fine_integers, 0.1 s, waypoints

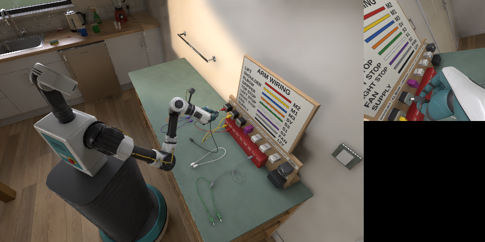R 470 -493 289, 78 -41 -48, -52 -84 -13, 1, tips 14 34 124, 16 55 126, 6 45 63, -10 43 56, -22 42 51. Base. Camera -276 -711 1039, 60 35 -72, 45 -89 -6
46964,-49289,28914,24332,-7971,15015,135,1364,3406,12428,1622,5541,12557,642,4541,6262,-1047,4315,5595,-2175,4190,5100,0,0,0

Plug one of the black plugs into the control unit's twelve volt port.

46201,-56357,20427,25040,-8943,12774,61,2119,6435,11065,2203,2557,10986,639,4547,6261,-1017,4257,5589,-2121,4189,5129,93,-8,1
